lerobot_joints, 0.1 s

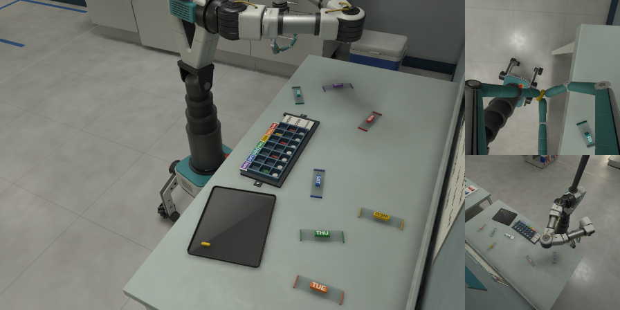R joints 92 58 -83 133 -88 95 -5, 340 -168 902, 0 0 -100, -17 -98 0, 11, tips 0 -12 167, 10 6 167, -10 6 167. Torso joints 284. Base. Camera -835 -1176 1744, 48 56 -68, 72 -69 -7
{"j1.pos": 92.4, "j2.pos": 58.5, "j3.pos": -82.5, "j4.pos": 133.1, "j5.pos": -87.7, "j6.pos": 95.0, "j7.pos": -5.4, "grip.pos": 6, "thumb_x.pos": 0.0, "thumb_y.pos": -11.9, "thumb_z.pos": 167.1, "index_x.pos": 9.8, "index_y.pos": 5.8, "index_z.pos": 166.9, "middle_x.pos": -10.3, "middle_y.pos": 6.3, "middle_z.pos": 166.7, "t1.pos": 283.8, "forward.pos": 0.0, "left.pos": 0.0, "turn_left.pos": 0.0}

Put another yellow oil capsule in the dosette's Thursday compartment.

{"j1.pos": 92.5, "j2.pos": 58.3, "j3.pos": -82.5, "j4.pos": 133.1, "j5.pos": -87.7, "j6.pos": 95.1, "j7.pos": -5.2, "grip.pos": 4, "thumb_x.pos": 0.0, "thumb_y.pos": -10.1, "thumb_z.pos": 166.7, "index_x.pos": 7.9, "index_y.pos": 3.7, "index_z.pos": 165.1, "middle_x.pos": -10.2, "middle_y.pos": 4.5, "middle_z.pos": 166.2, "t1.pos": 283.8, "forward.pos": -4.8, "left.pos": -19.3, "turn_left.pos": -7.6}
